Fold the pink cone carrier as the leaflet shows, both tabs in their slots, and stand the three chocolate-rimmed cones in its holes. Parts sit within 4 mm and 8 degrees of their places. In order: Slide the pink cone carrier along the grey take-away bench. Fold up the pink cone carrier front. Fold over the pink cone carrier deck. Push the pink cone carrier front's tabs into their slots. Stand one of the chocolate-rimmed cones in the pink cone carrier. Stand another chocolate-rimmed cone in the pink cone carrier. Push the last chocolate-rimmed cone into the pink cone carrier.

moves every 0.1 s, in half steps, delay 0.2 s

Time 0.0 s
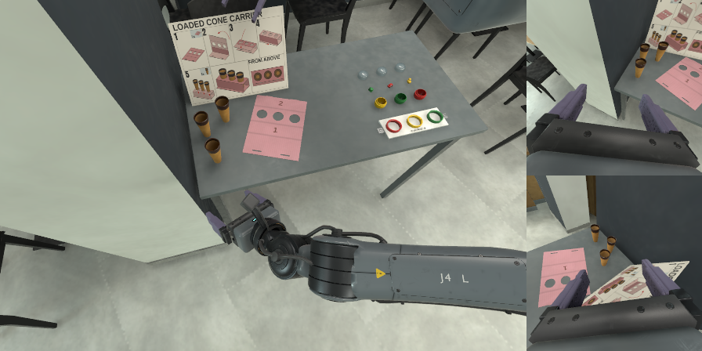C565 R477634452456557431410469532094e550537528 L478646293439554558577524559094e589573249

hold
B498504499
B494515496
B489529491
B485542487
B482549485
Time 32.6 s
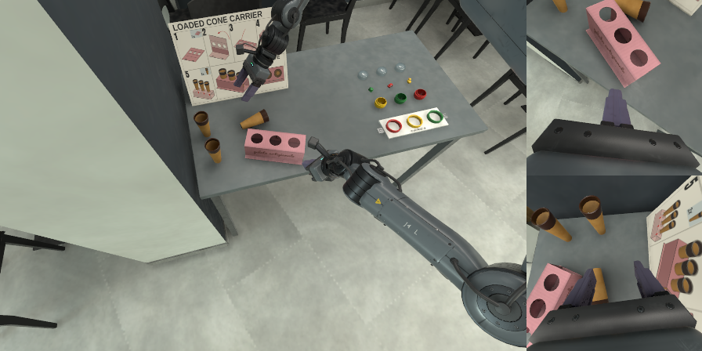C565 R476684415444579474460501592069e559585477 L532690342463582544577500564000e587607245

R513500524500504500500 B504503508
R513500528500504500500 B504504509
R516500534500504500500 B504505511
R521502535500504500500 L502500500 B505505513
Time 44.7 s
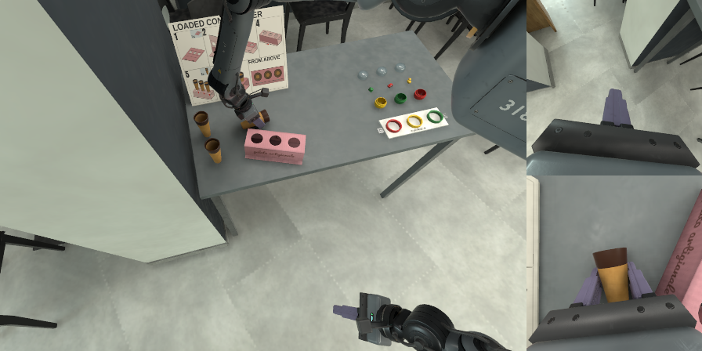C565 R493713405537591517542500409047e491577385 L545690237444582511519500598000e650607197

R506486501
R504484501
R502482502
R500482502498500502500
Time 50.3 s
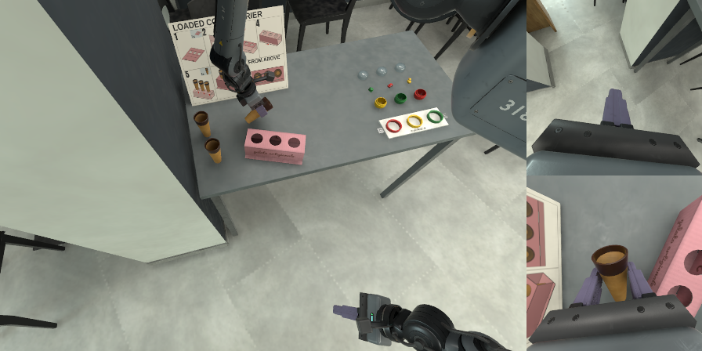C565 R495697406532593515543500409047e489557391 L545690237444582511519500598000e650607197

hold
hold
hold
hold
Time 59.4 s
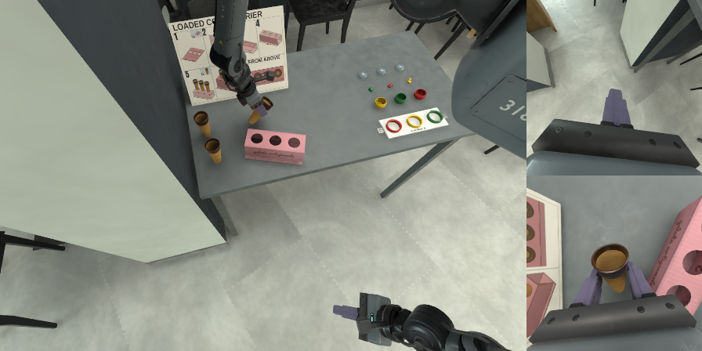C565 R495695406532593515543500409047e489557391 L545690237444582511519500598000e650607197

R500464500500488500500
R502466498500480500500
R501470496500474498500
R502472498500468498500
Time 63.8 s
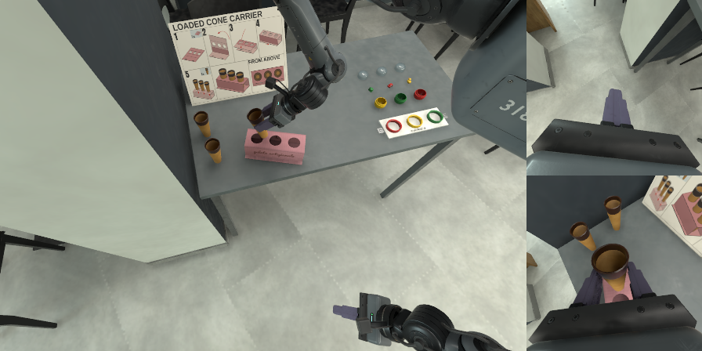C565 R493677376432573510516501599047e500572398 L545690237444582511519500598000e650607197

R493500497500472520500e559516532
R495502497498470521500
R498500498497470519500e542514517
R497500496497472519500
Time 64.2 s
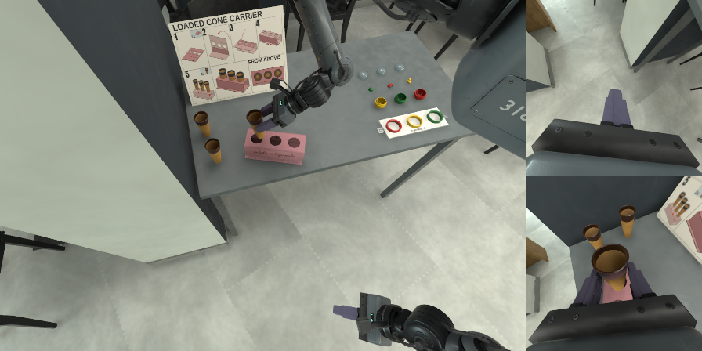C565 R492677375422563497497500600047e513575406 L545690237444582511519500598000e650607197

R500502500499478514500e530510511
R500502498497484509500
R500500500499492504500
R500500500
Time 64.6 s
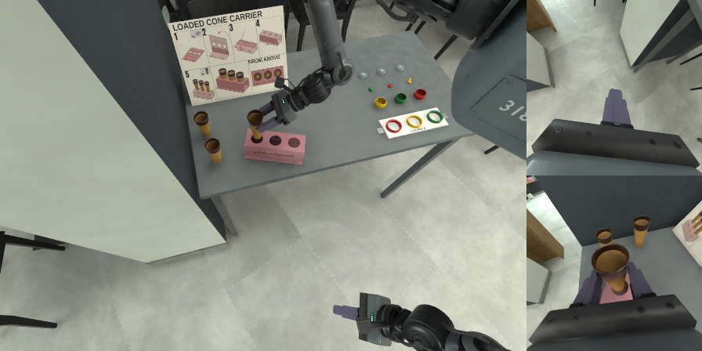C565 R492677375417553481478500598047e521578409 L545690237444582511519500598000e650608197

hold
R500500500500500500500
hold
R500504500500500502500
R498514500502500502500
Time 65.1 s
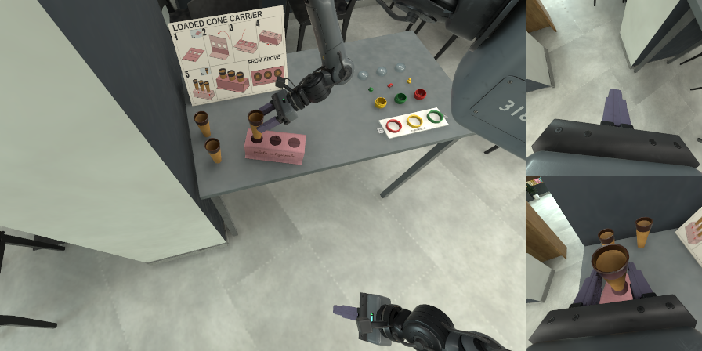C565 R492677375417552479475500597047e522578409 L545690237444582511519500598000e650608197

R498528500502498502500
R498540500
R502550500500500502500
R502552500
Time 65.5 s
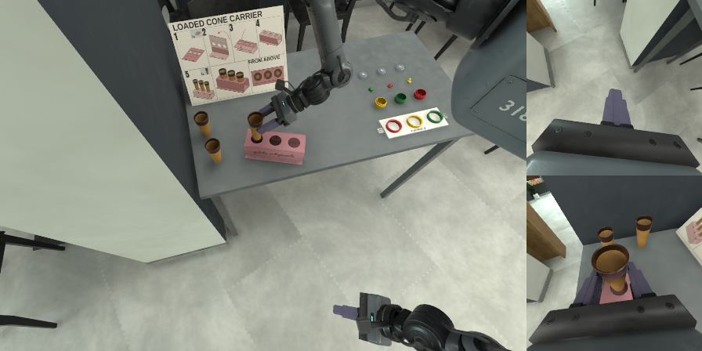C565 R491680375416551479475498597047e524581409 L545690237444582511519500598000e650608197

R500548500
R498540500
R500528500
R502518500
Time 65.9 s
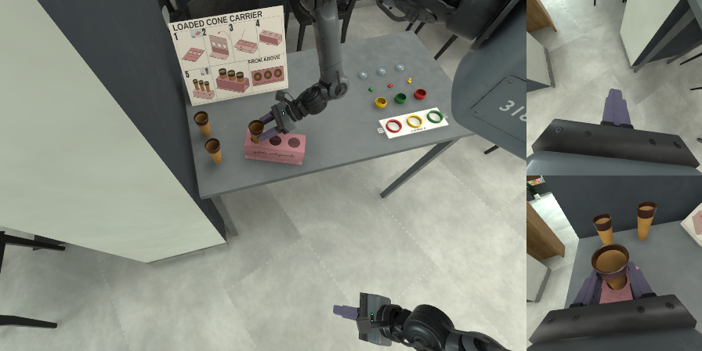C565 R491691375416550479475498597047e531589407 L545690237444582511519500598000e650608197

R500508502502500500515
hold
hold
R500502500
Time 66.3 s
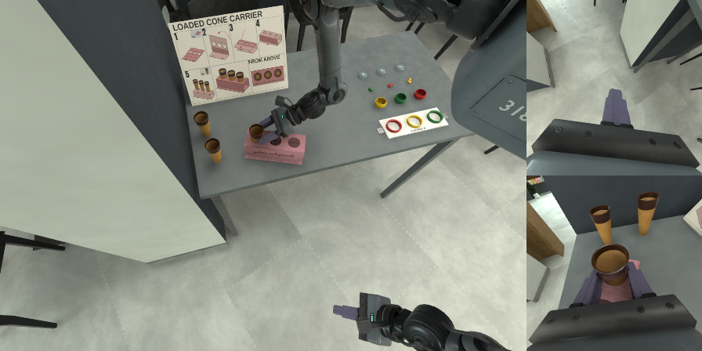C565 R491696375416550479475498597047e533592406 L545690237444582511519500598000e650608197

hold
hold
hold
hold
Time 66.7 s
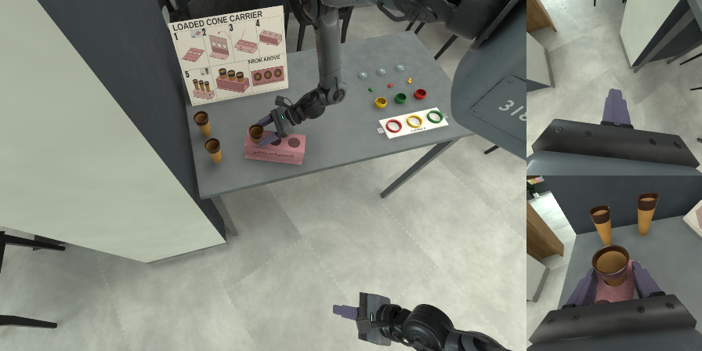C565 R491696375416550479475498597062e533593406 L545690237444582511519500598000e650608197

R502498500
R504494501
R511484504
R521476506e513480516
R534468510500500498500e522472522
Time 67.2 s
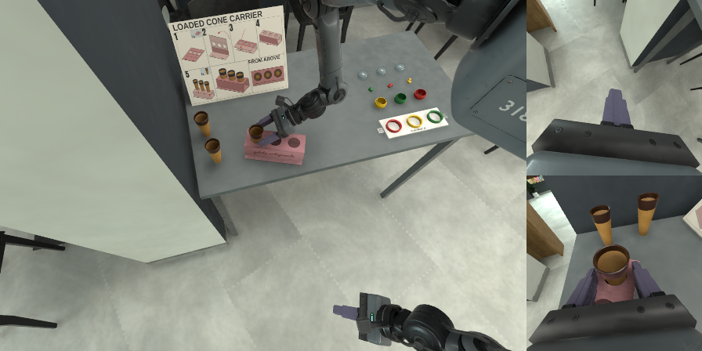C565 R492695375416550479475498597062e533592406 L545690237444582511519500598000e650608197

R542462517497500496506
R540462531493496493500
R534468545489494486500
R523478559488494478500
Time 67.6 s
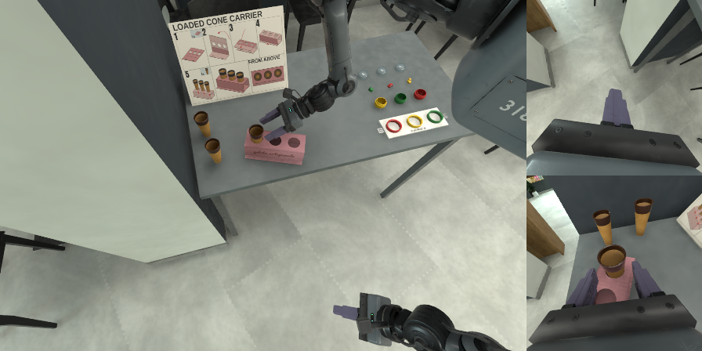C565 R499688378417551479475498597062e535586410 L545690237444582511519500598000e650607197

R510490567487492472500
R488496567488494470500
R465498563494496469500e412454475
R440500548501500471500e397462458
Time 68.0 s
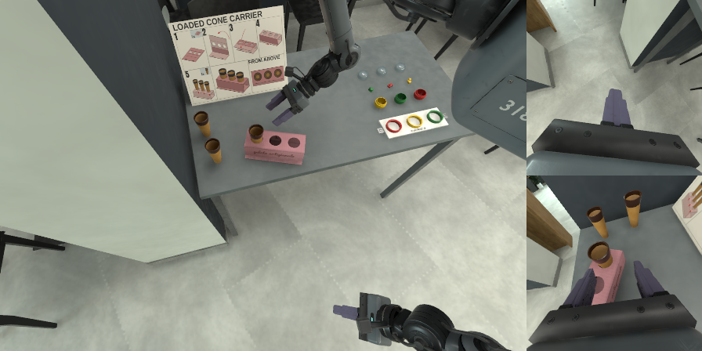C565 R504683390427562470471512595068e527574413 L545690237444582511519500598000e650608197

R419500533508504476500e397464448
R409502516513508483500e406464444
R405500501514510487500e421458445
R406500487515512491500
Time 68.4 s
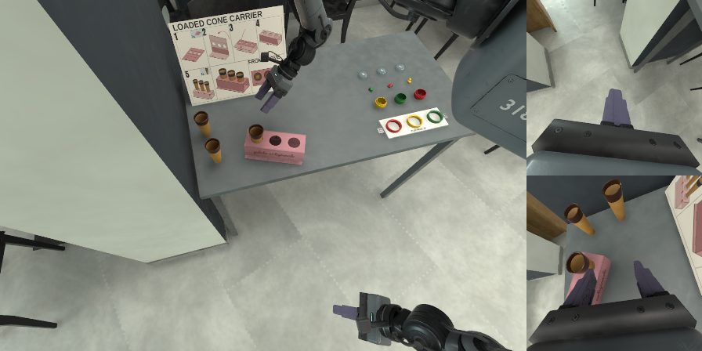C565 R492683401442575469474519595068e507565405 L545690237444582511519500598000e650607197

R408498474518514497500
R418498462518514499500
R427496458514514501500
R447496467511512502500
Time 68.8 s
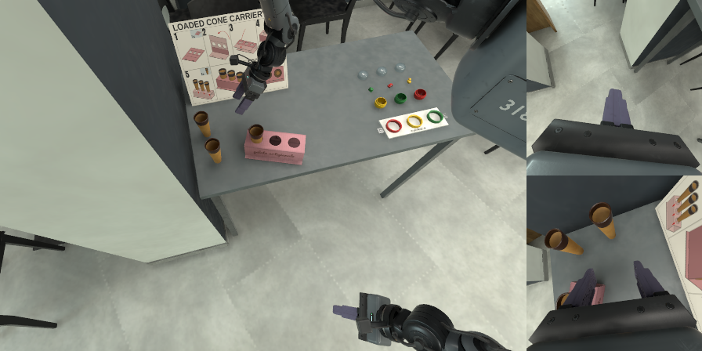C565 R471683399445582483484509598068e492556395 L545690237444582511519500598000e650607197

R469498477508508501500
R488498488
hold
R500500500
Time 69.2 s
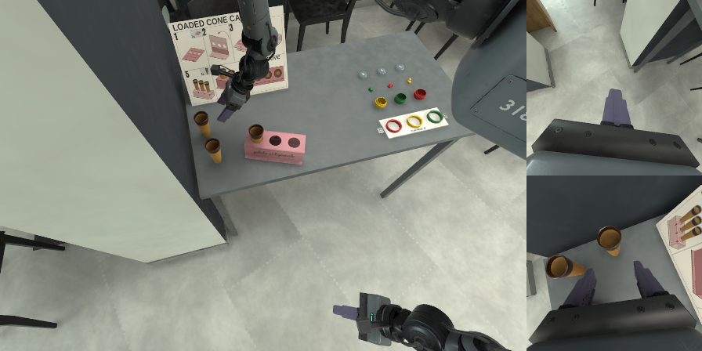C565 R459682392443582495492500600068e487550390 L545690237444582511519500598000e650607197

hold
hold
hold
R490514500
R477528498498500502500
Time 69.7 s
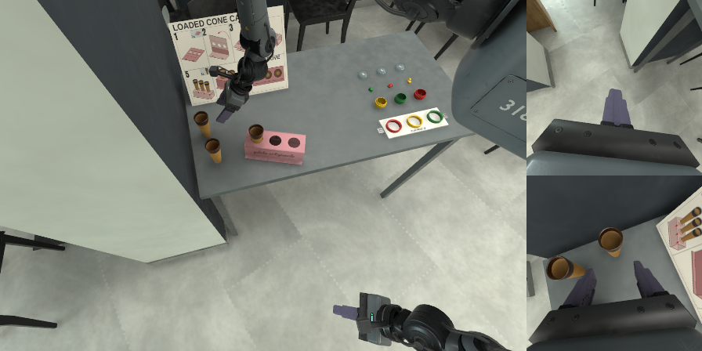C565 R459682391443582496492500600068e487550389 L545690237444582511519500598000e650607197

R469542497
R463552499
R459556497
R460556495500500500479
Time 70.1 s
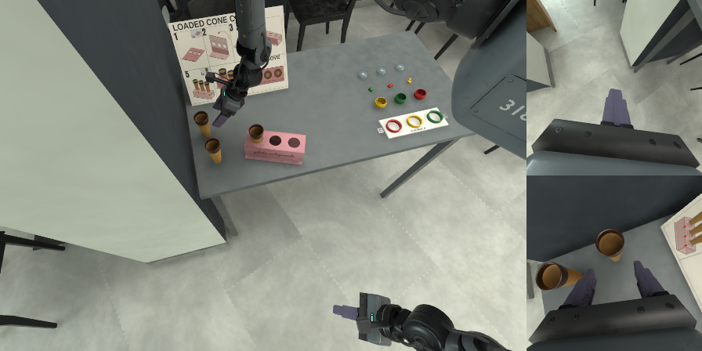C565 R453690391442581495492501600068e490555392 L545690237444582511519500598000e650607197

R465550496
R469544497
R477530498
R490516500
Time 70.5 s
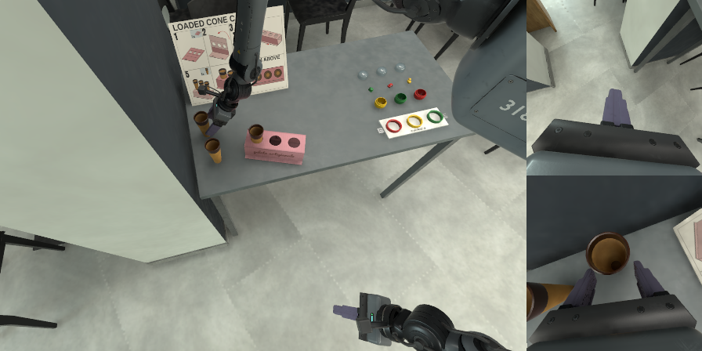C565 R445702390442581495492501600066e496568396 L545690237444582511519500598000e650607197

R496506501
hold
hold
hold
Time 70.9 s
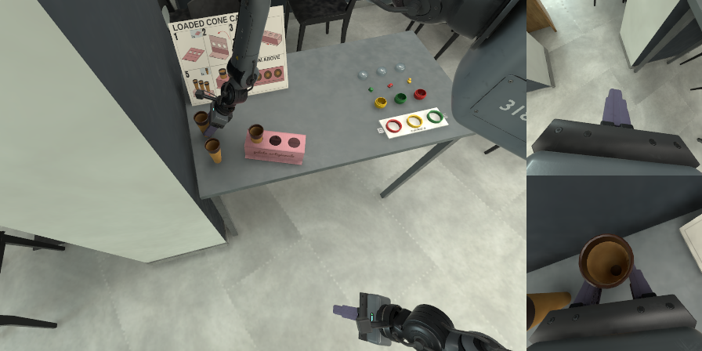C565 R442705390442581495492501600047e499574396 L545690237444582511519500598000e650607197

R500496502
R500488502
R500478500
R500470500502500500500
R500464502
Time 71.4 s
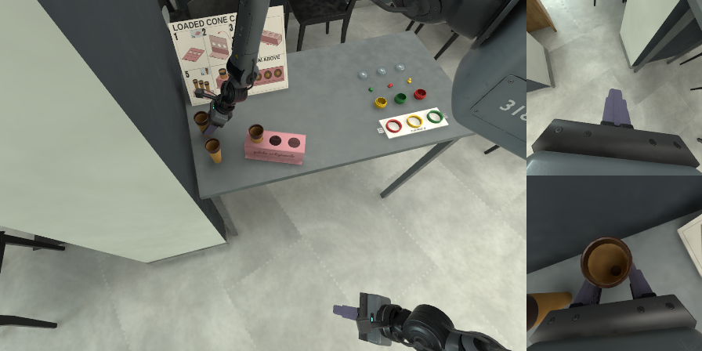C565 R442703390442581495492501600047e498573396 L545690237444582511519500598000e650607197

R498458500
R500450500
R500444502
R504442511
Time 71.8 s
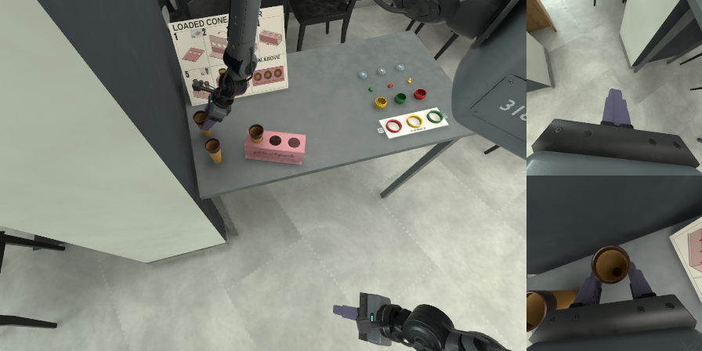C565 R442694390442582496492500600047e494564395 L545690237444582511519500598000e650607197

R510442521
R520442533
R529442546
R536446554
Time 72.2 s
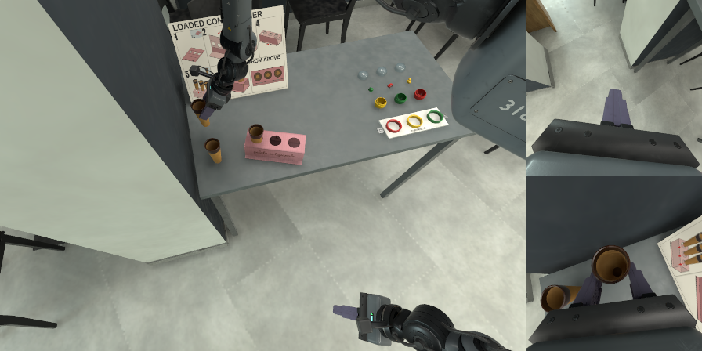C565 R444681393442582496492500600047e487550389 L545690237444582511519500598000e650607197

R543450555
R552452552
R558456549
R565462543500504502500
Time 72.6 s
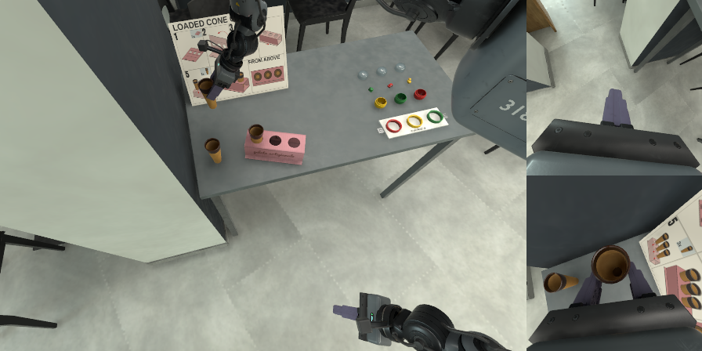C565 R453669405442582496492500600047e483542384 L545690237444582511519500598000e650607197

R570466536500510502500
R576474527500512500500e511500516
R581482520500516500500e511506518
R584492505498518500500
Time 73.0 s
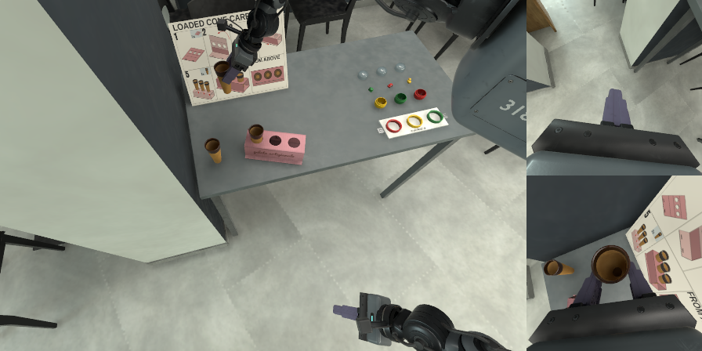C565 R468660413442581499497499600047e483541384 L545690237444582511519500598000e650607197

R584498495500518500500
R580504483500520500500
R576512472500520500500
R570518459500518500500
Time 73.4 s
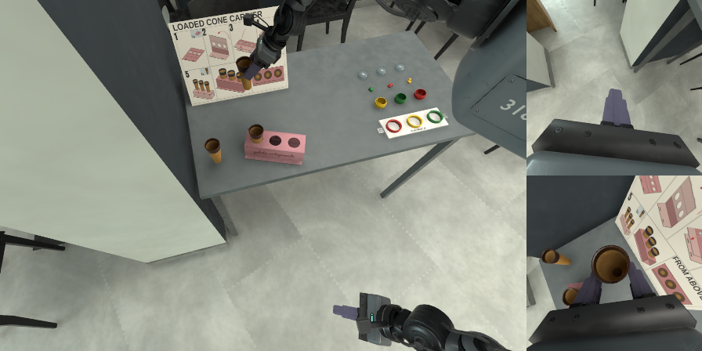C565 R486658414443582507511499599047e486543387 L545690237444582511519500598000e650607197

R564522450498518500500
R555526443498518500500
R545530437500516500500
R536532430500516500500
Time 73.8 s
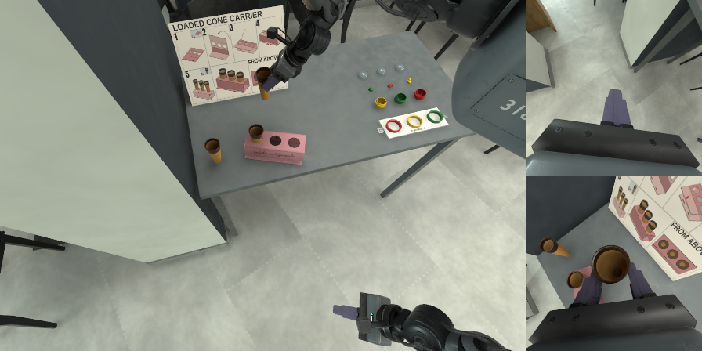C565 R501663404444582515526500597047e490550393 L545690237444582511519500598000e650607197

R527532426500516502500
R519532423500514500500
R512532423500514500500e542566519
R503530428500512500500e562560529
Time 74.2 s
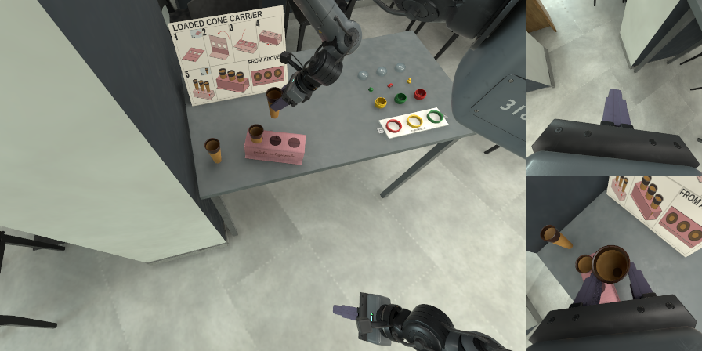C565 R509670389446581522538499593047e497562399 L545690237444582511519500598000e650607197

R504524442500510500500e576550539
R499514464500506500500e570536530
R496508476498504502500e546524518
Re521512506
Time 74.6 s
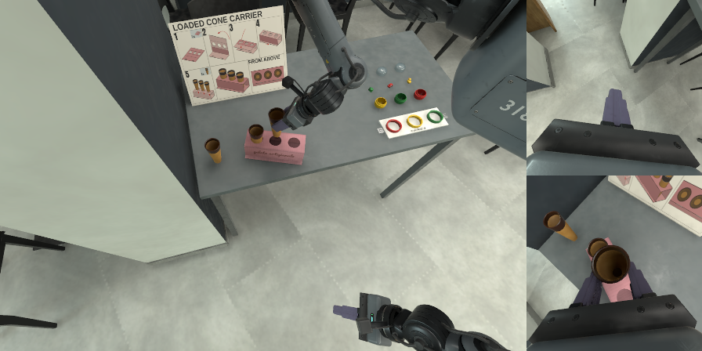C565 R510676374449582527546499589047e514577406 L545690237444582511519500598000e650607197

hold
R500500500500500500500
hold
R500502498
R502508498500500502500e530512511
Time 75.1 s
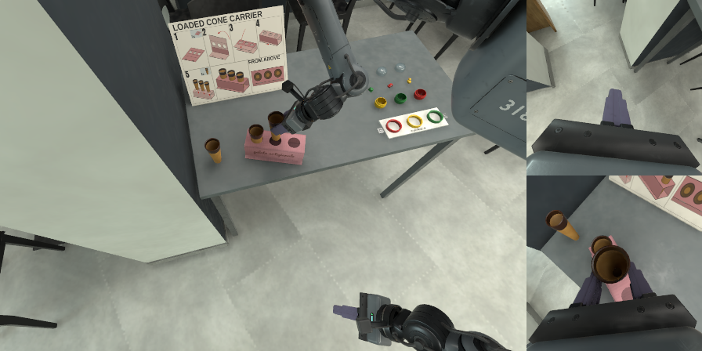C565 R509676372449581527547500588047e517578407 L545690237444582511519500598000e650607197

R502514500503500504500e558522518
R504526501503500504500e553526511
R500538500
R498546498500500502500
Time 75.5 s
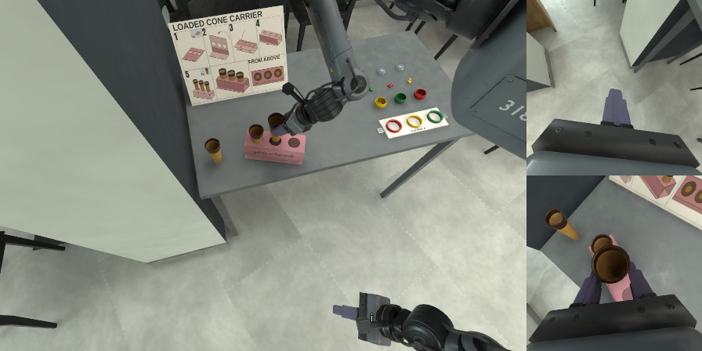C565 R510678372448581528547500588047e523581409 L545690237444582511519500598000e650607197

R500546500
R502544500
R500540500
R500532498
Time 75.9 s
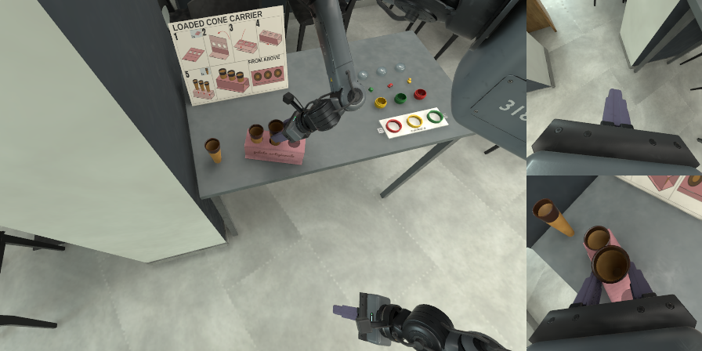C565 R510689372446579529547500588047e529587408 L545690237444582511519500598000e650607197

R500524498
R500516500
R500508500500500500515
hold
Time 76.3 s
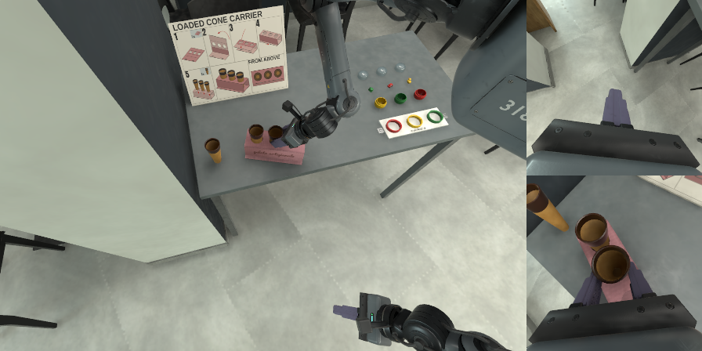C565 R509696372447579529547500588047e531590407 L545690237444582511519500598000e650607197

hold
R500500500
hold
hold
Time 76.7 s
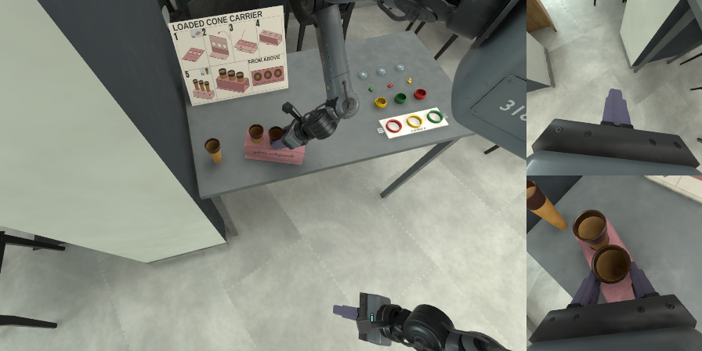C565 R509696372446579529547500588059e531590407 L545690237444582511519500598000e650607197

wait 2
R506494499
R511484496
R519468491
R523456490500498500506e523500506
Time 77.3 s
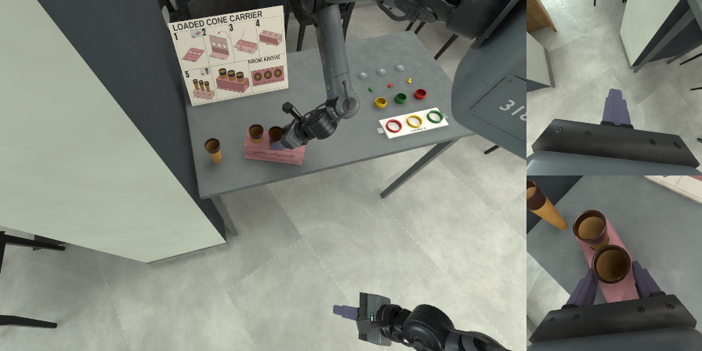C565 R510696372447579529547500588062e531590407 L545690237444582511519500598000e650607197

R513442494500490500500e522478518
R494432501502482500500e485454521
R466430512502470500500e423420512
R444432518500458500500
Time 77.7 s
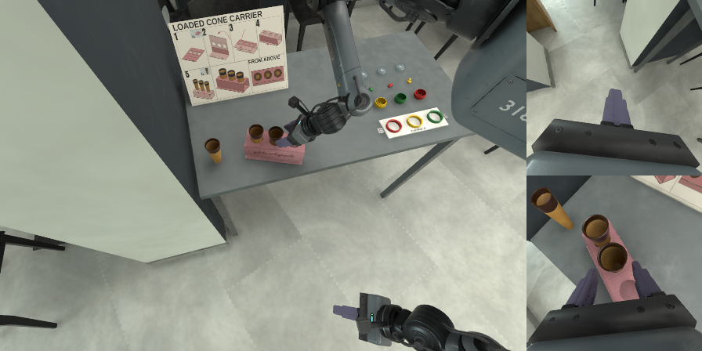C565 R514686370446580527544500590062e534588409 L545690237444582511519500598000e650607197

R437438522500456500500
R442448517500458498500
R442454515500456498500
R432452516502450498500
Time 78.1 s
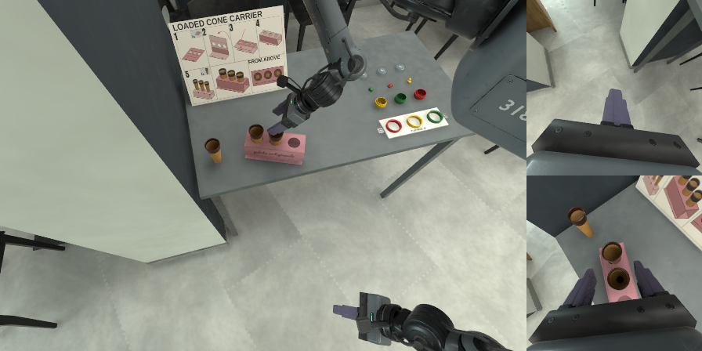C565 R504671373441580511518499598068e509566407 L545690238444582511519500598000e650608197

R420450521502444498500e409418392 Le498500500
R414454522502440498500e444422415
R413460522502438500500e472428444
R416472519502432498500e491442471
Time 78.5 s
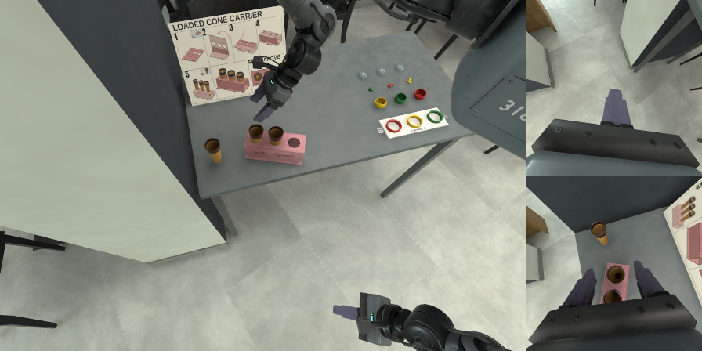C565 R489660377443581489479499598068e483547384 L545690237444582511519500598000e650608197

R420482517502430498500e503458493
R426492516502430498500e504478501
R435506510502430498500
R442526504502434498500
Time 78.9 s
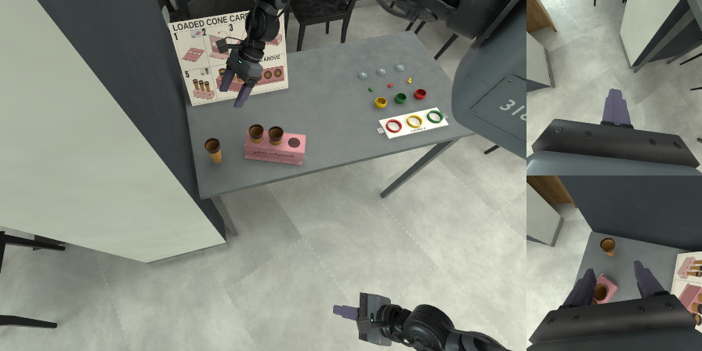C565 R470654381456582463434498575068e480534376 L545690237444582511519500598000e650607197

R453546498502446498500
R470568491502466498500
R487582484500482500500
R506586479
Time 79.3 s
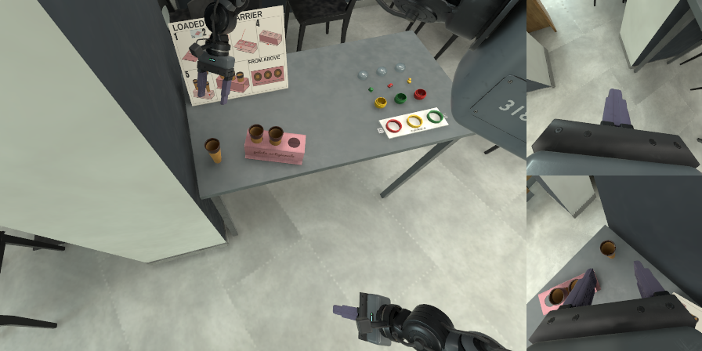C565 R457659383481583448406500534068e481539381 L545690237444582511519500598000e650607197

R516578479
R517554483502500500500
R512530490
R505512495
